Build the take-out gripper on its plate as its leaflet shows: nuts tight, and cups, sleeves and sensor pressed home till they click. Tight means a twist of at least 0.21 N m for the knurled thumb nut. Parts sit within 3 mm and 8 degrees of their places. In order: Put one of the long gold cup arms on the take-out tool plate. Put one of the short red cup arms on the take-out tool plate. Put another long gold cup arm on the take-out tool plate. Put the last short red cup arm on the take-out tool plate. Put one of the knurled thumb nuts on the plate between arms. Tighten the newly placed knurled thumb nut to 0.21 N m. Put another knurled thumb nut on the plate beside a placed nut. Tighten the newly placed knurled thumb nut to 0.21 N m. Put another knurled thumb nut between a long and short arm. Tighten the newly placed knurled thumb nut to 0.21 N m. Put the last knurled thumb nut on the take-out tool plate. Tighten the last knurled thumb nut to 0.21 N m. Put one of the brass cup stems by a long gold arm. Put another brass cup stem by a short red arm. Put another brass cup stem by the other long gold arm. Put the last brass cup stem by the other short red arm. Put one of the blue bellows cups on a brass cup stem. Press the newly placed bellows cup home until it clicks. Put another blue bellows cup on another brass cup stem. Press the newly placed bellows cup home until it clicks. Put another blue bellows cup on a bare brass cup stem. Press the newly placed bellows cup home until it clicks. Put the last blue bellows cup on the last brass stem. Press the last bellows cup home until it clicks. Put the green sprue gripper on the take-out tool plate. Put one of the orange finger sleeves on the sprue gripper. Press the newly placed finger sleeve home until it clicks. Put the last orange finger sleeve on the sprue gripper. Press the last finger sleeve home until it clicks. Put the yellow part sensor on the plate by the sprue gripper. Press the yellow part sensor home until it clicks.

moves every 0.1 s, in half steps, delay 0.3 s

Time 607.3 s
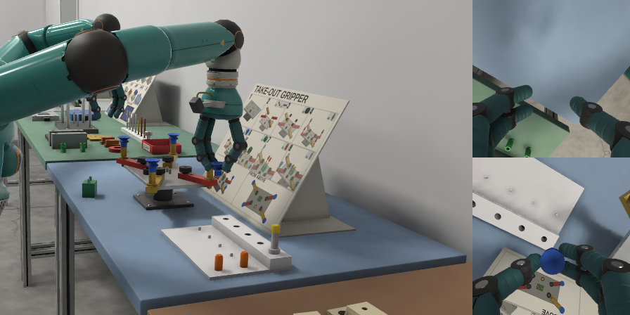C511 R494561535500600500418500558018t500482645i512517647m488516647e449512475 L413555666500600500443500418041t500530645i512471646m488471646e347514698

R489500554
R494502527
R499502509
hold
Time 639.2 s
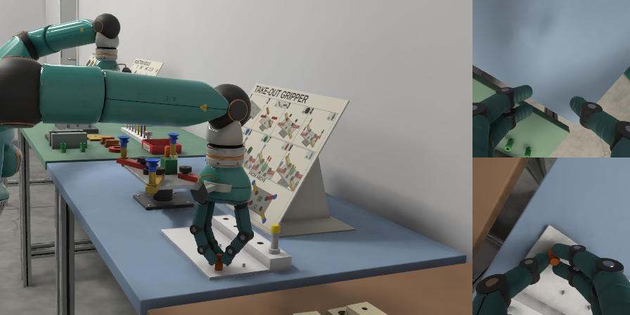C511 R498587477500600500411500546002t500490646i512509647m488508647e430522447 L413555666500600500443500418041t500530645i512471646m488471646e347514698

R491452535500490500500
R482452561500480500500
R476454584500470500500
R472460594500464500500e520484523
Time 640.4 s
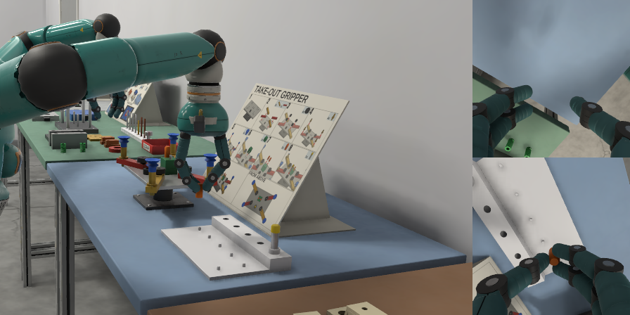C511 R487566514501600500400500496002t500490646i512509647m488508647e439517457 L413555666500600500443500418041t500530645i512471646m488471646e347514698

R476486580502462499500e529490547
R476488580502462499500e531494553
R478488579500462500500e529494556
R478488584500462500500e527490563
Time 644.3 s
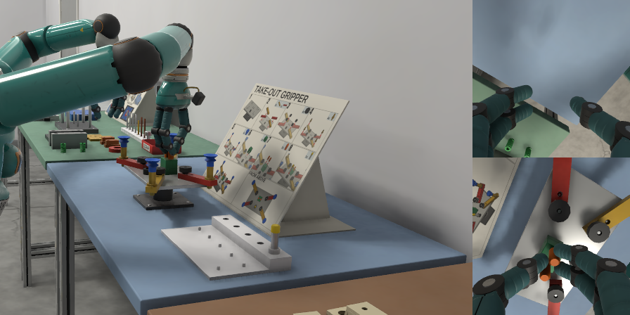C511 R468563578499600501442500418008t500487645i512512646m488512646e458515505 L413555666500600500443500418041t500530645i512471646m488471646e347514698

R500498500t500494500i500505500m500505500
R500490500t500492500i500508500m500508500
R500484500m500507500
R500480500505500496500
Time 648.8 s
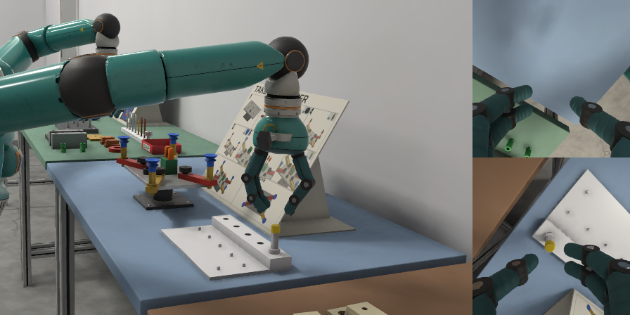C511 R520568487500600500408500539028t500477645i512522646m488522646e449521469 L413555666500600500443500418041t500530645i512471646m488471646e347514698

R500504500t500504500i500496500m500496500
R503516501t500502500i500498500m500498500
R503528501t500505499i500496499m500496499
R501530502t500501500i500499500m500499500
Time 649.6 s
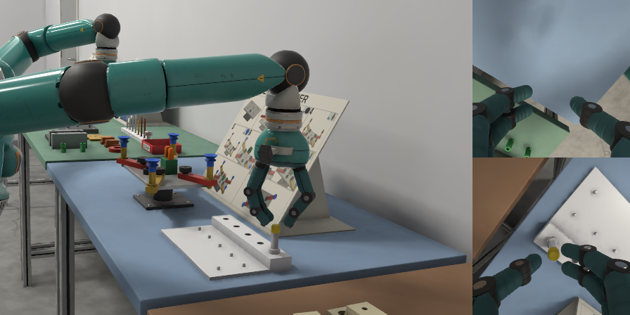C511 R521574487500600500408500538021t500481645i512519646m488519646e449523468 L413555666500600500443500418041t500530645i512471646m488471646e347514698

Rt500499500i500500501m500500501
Rt500498501i500501501m500501501
Rt500503501i500497501m500497501
Rt500504501i500494500m500494500
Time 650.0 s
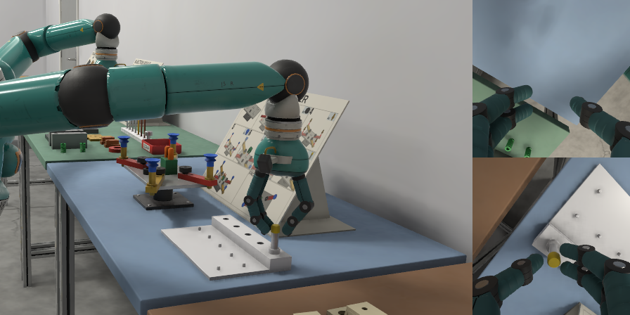C511 R521577487500600500408500539016t500484645i512517646m488517646e449525467 L413555666500600500443500418041t500530645i512471646m488471646e347514698

Rt500505500
Rt500505500i500494500m500494500
Rt500506500i500494500m500494500
Rt500503500i500494500m500494500
Rt500502499i500498499m500498499
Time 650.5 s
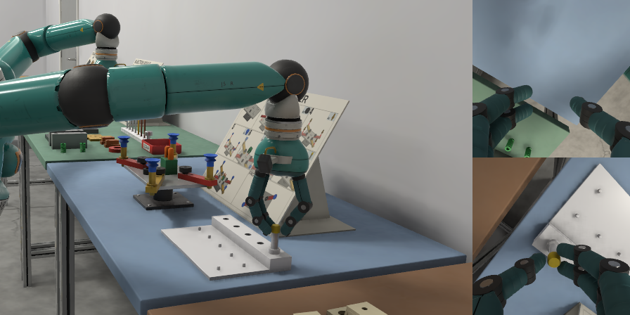C511 R521577487500600500408500538011t500486646i512513647m488513647e449525467 L413555666500600500443500418041t500530645i512471646m488471646e347514698

Rt500505497i500496497m500496497
Rt500508496i500495497m500495497
hold
hold
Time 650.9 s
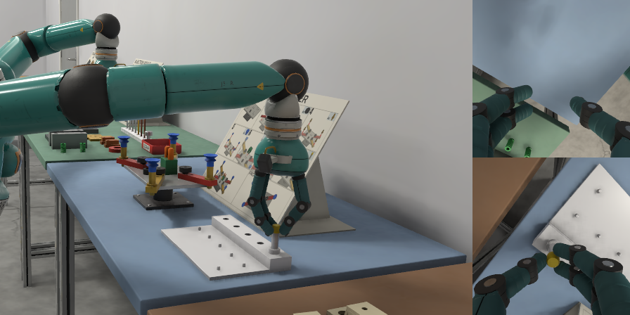C511 R521577487500600500408500538006t500487646i512510648m488510648e449525467 L413555666500600500443500418041t500530645i512471646m488471646e347514698

hold
R500486500
R499472503
R492462513
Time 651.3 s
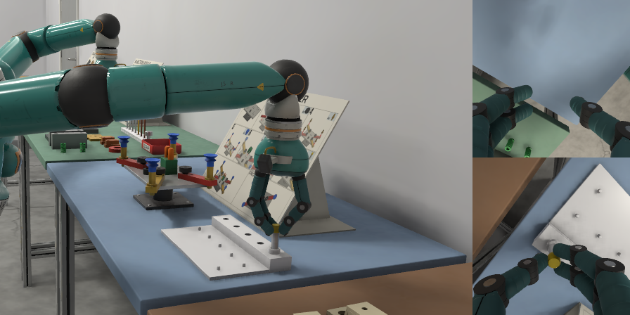C511 R521577487500600500408500538005t500489645i512510647m488510647e449525467 L413555666500600500443500418041t500530645i512471646m488471646e347514698

R480458528
R463458548
R449460568e485476488
R441466581e487476492
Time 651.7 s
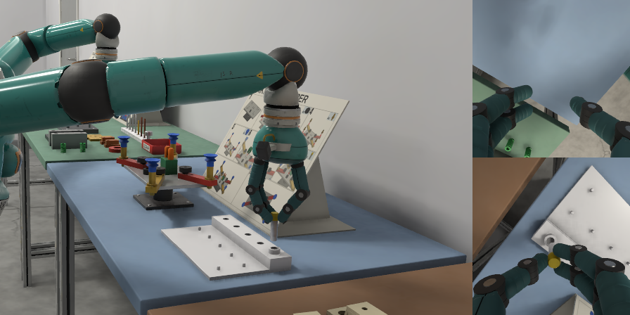C511 R520571489500600500408500538004t500489645i512510647m488510647e449523468 L413555666500600500443500418041t500530645i512471646m488471646e347514698

R438472584e493480498
R438476586
R438478586
R437482589
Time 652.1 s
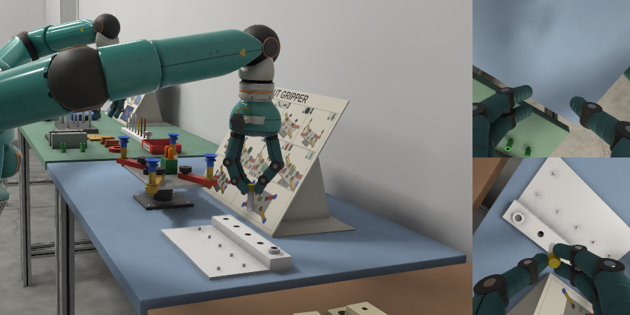C511 R508563503501600500408501539004t500489645i512510647m488510647e446518465 L413555666500600500443500418041t500530645i512471646m488471646e347514698

R436486587
R436486587e511484528
R436488587e513482533
R437490589e515482539
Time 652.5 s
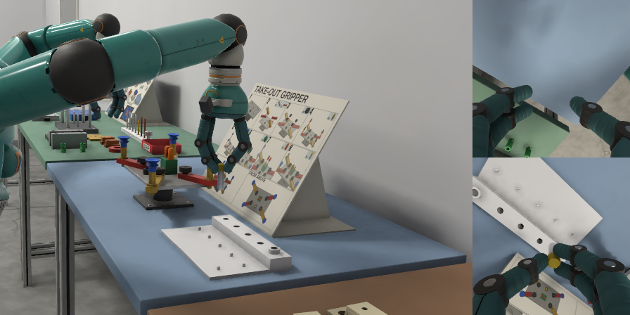C511 R493558524501600500408501539004t500489645i512510647m488510647e447515468 L413555666500600500443500418041t500530645i512471646m488471646e347514698

R437494589501500502500
R436496587
R437496589
R435498589e517484562
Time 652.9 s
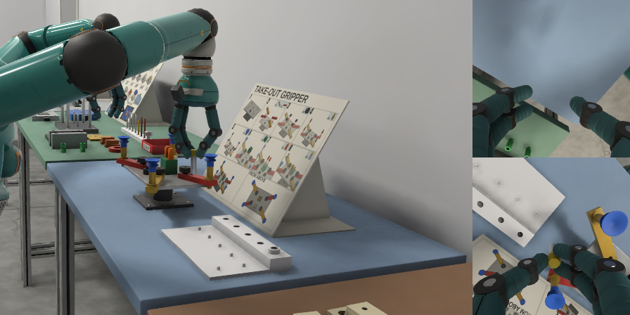C511 R479556543501600500408501539004t500489645i512510647m488510647e450512476 L413555666500600500443500418041t500530645i512471646m488471646e347514698

R435504587e514482567
R440510584
R444516578
R458522558
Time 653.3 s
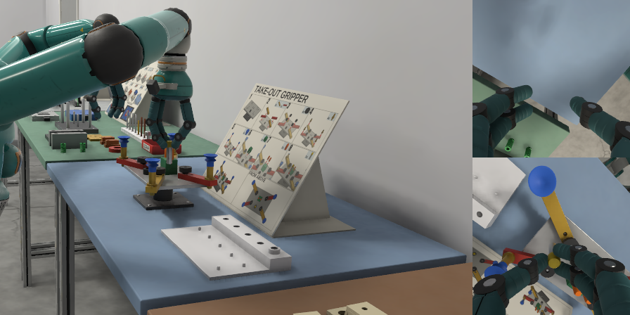C511 R467556559501600500408501539004t500489645i512510647m488510647e453510486 L413555666500600500443500418041t500530645i512471646m488471646e347514698

R474526536
R489518516
R496508506
hold
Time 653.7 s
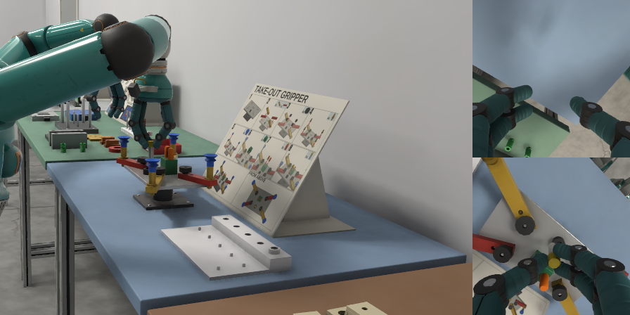C511 R457560574501600500408501539004t500489645i512510647m488510647e455509499 L413555666500600500443500418041t500530645i512471646m488471646e347514698

hold
hold
R502502499501500502500
R501504497503500503500
R501506497503500503500
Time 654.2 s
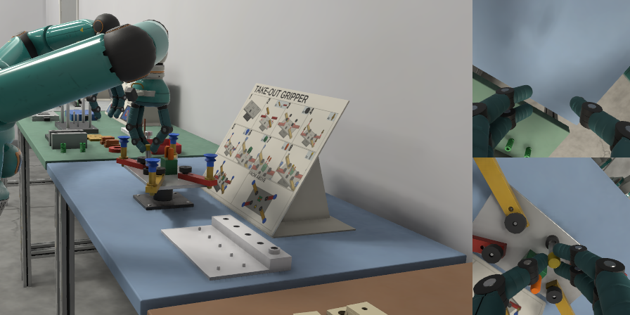C511 R456562575500600500408500539004t500489645i512510647m488510647e456510501 L413555666500600500443500418041t500530645i512471646m488471646e347514698

R502508499
R501510502
R501510502
R500510500
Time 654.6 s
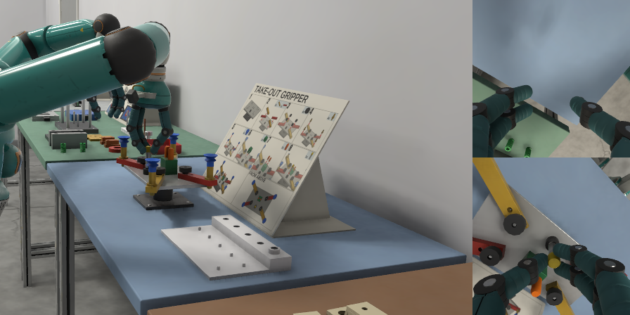C511 R456563575499600502408498539004t500489645i512510647m488510647e456511500 L413555666500600500443500418041t500530645i512471646m488471646e347514698

R500508500
R500508500
R500510500
hold
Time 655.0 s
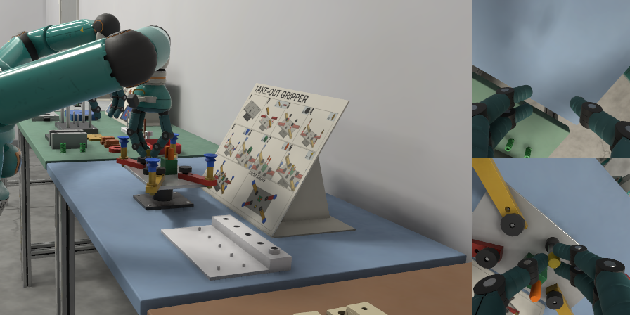C511 R456565575499600502408498539004t500489645i512510647m488510647e457512500 L413555666500600500443500418041t500530645i512471646m488471646e347514698

R500500500
hold
hold
hold
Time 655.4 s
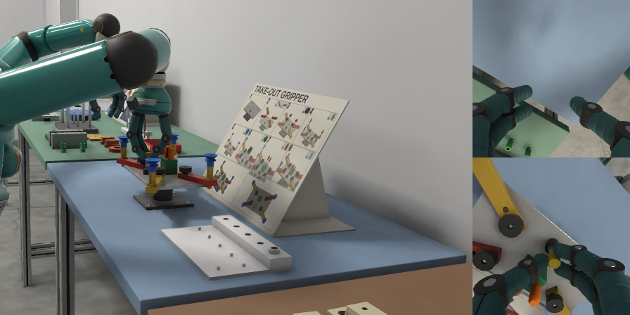C511 R456566575499600502408498539004t500489645i512510647m488510647e457512500 L413555666500600500443500418041t500530645i512471646m488471646e347514698

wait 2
Rt500506498
Rt500503499i500497499m500497499
Rt500499500i500501500m500501500
Rt500498500i500502500m500502500
Rt500497500i500503500m500503500
Rt500496500i500504500m500504500
Rt500496500i500505500m500505500
Ri500505500m500505500
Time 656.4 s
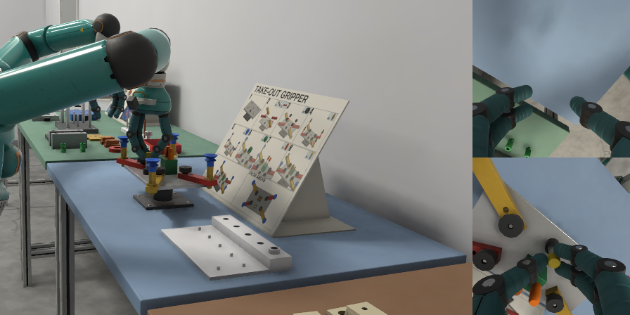C511 R456566575499600502408498539007t500487645i512511647m488511647e457512500 L413555666500600500443500418041t500530645i512471646m488471646e347514698

Ri500504500m500505500
Ri500502500m500502500
Rt500499500
R500494500t500491500i500508500m500507500
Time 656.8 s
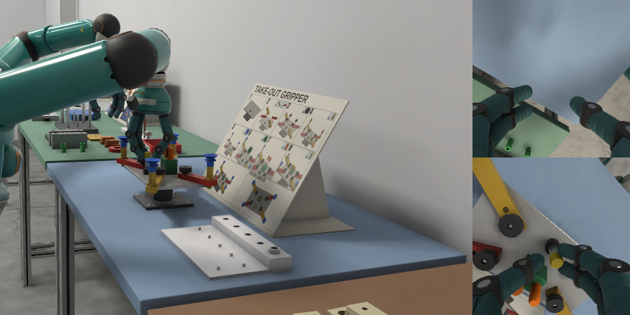C511 R456566575499600502408498539016t500483645i512516647m488516647e457512500 L413555666500600500443500418041t500530645i512471646m488471646e347514698

R500486500
R500478500497500497500
R500476500495500491500
R489484504494500487500i500501500
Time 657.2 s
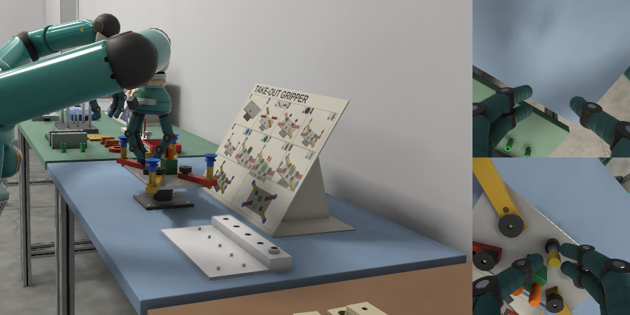C511 R456566575499600502408498539021t500481645i512519647m488519647e457512500 L413555666500600500443500418041t500530645i512471646m488471646e347514698

R473492509494500487500
R465500514495500491500
R465504516
R474508511
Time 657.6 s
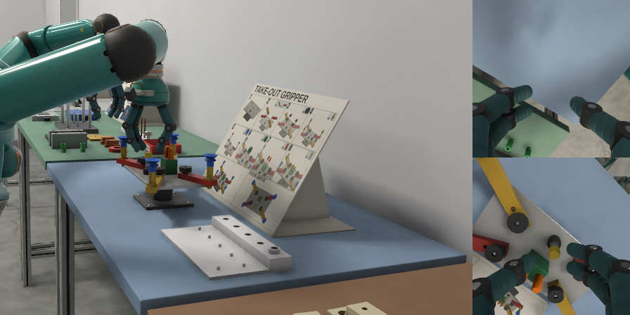C511 R455561575504600499408504539034t500474645i512525647m488525647e456509502 L413555666500600500443500418041t500530645i512471646m488471646e347514698

R487510504500500500500
R496514501
R499516498
R499520498
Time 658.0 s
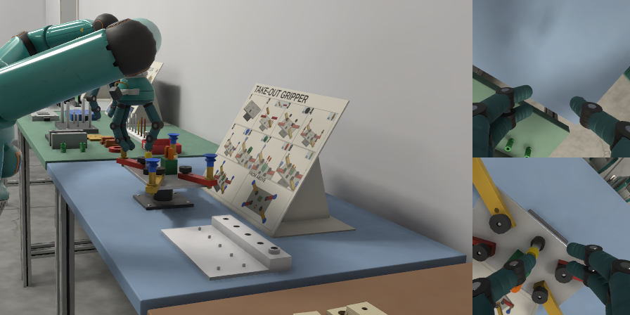C511 R449562578508600496408509539034t500474645i512525647m488525647e456507507 L413555666500600500443500418041t500530645i512471646m488471646e347514698

R501526497
R501526497t500499501
Rt500499502
hold
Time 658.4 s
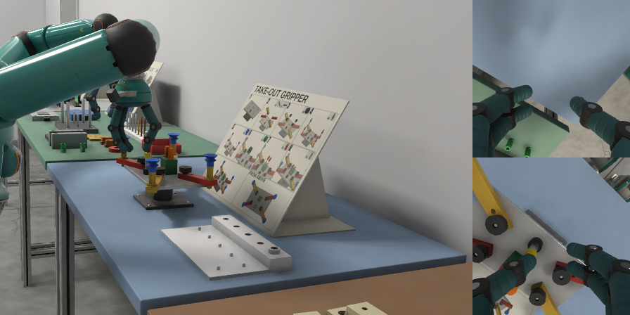C511 R448563578510599497408510539034t500474645i512525647m488525647e456508507 L412555666500600500443500418041t500530645i512471646m488471646e347514698

hold
R501508497t500498503
R501492496e497494492
R503480484
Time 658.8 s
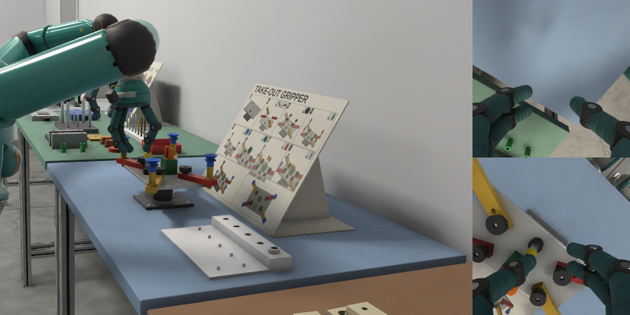C511 R448563578511599496408512539034t500475644i512525647m488525647e456508507 L412555666500600500443500418041t500530645i512471646m488471646e347514698

R506472468t500496500i500503500m500504500
R511474444501500504500t500497499i500504500
R516480423501500504500
R520486409501500504500t500499499e480502403
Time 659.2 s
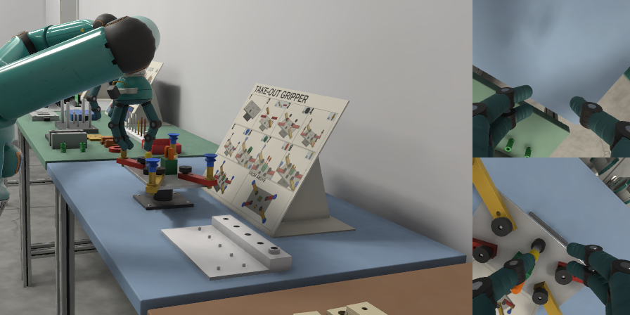C511 R449560576509600496408510538036t500473647i512525647m488525647e455506506 L413555666500600500443500418041t500530645i512471646m488471646e347514698

R522488402501500504500
R521490398502500506500
R522492397502500506500
R522494397502500506500
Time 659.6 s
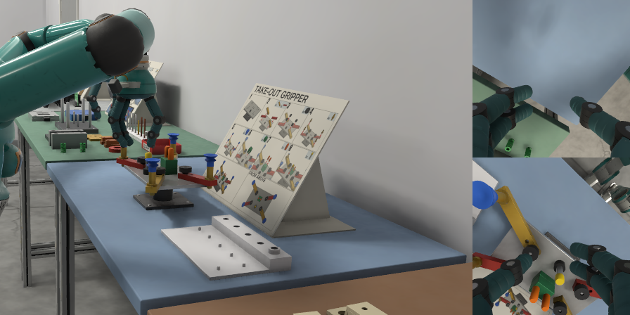C511 R452556559506600498408507539042t500470646i512529647m488529647e453507490 L413555666500600500443500418041t500530645i512471646m488471646e347514698

R521496398
R520500403499500504500e445508426
R519502413e447506436
R515506432501500502500e459512453
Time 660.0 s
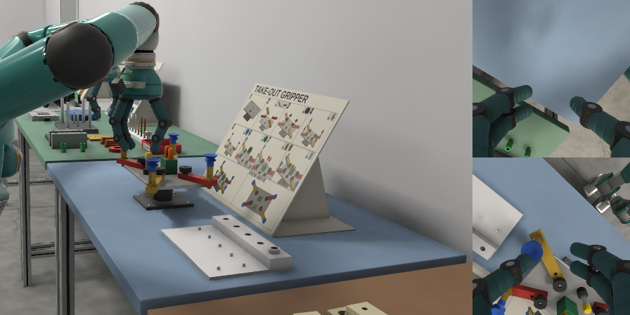C511 R457555535502600500408502539042t500470646i512529647m488529647e442511463 L413555666500600500443500418041t500530645i512471646m488471646e347514698

R509510453
R504508475
R502504493498500501500
hold
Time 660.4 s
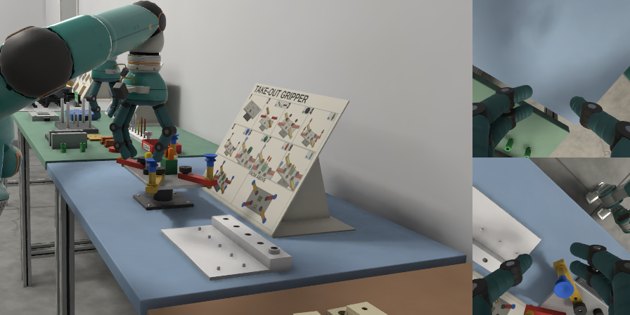C511 R460556519500600500408500538042t500470646i512529647m488529647e433513452 L413555666500600500443500418041t500530645i512471646m488471646e347514698

hold
hold
hold
hold
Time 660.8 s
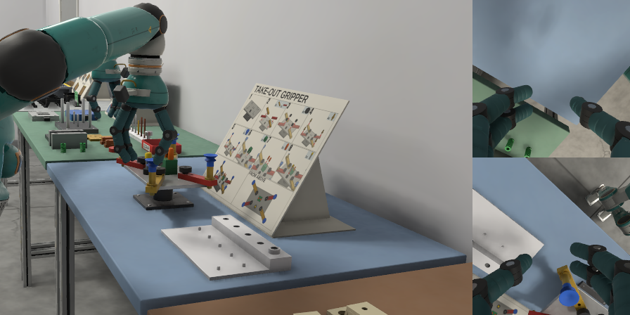C511 R460556519500600500408500538042t500470646i512529647m488529647e432514452 L413555666500600500443500418041t500530645i512471646m488471646e347514698

hold
hold
hold
hold
